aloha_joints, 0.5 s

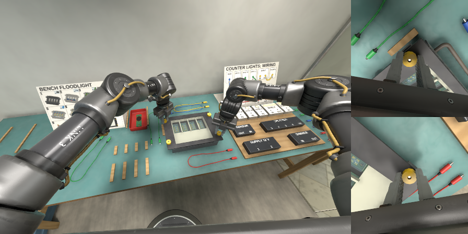R joints 88 34 -107 92 -72 -3 -5, 537 -271 942, 0 0 -100, -44 -90 0, 24. L joints 90 -14 -135 39 -58 34 15, 643 37 943, -1 0 -100, 69 -73 0, 24. Torso joints 837. Base. Camera 129 -4 1532, 67 -3 -74, -5 -100 0
[1.571, -0.240, -2.353, 0.675, -1.016, 0.590, 0.270, 0.21, 1.531, 0.591, -1.861, 1.609, -1.259, -0.044, -0.095, 0.21, 0.837, 0.000, 0.000, 0.000]

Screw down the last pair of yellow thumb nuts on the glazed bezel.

[1.571, -0.237, -2.346, 0.681, -1.019, 0.574, -0.876, 0.18, 1.523, 0.596, -1.850, 1.607, -1.264, -0.050, 1.042, 0.18, 0.838, 0.000, 0.000, 0.000]
